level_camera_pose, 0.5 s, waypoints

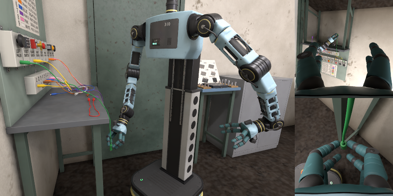R -189 503 878, -32 74 -59, -91 -5 42, 14, tips 18 -16 130, 19 14 130, -19 14 130, -19 -14 130. L 416 378 777, -92 39 3, 2 12 -99, 112, tips 19 66 131, 19 -66 131, -19 -66 131, -19 66 131. Base. Camera 1101, 1 24 97, 100 -2 0
R453626469468574441409495542014t500500500i500500500m500500500r500500500 L604594444408539503502512401112t500500500i500500500m500500500r500500500 B500500500

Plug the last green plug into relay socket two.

R453626469468574441409495542000t500519493i500476488m500475488r500524488
